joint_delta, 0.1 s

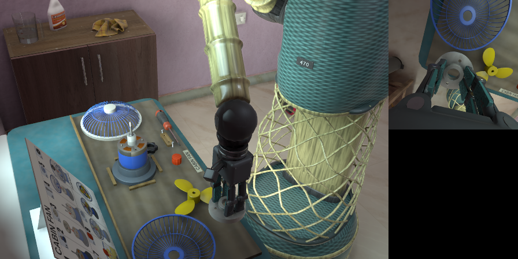R joints 126 -4 39 83 -37 -55 70, 781 143 126, 1 0 -100, -31 -95 0, 41. Torso joints 556. Camera 1383 552 864, -61 -53 -59, -66 75 2

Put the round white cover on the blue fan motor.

R530544503522499470459490
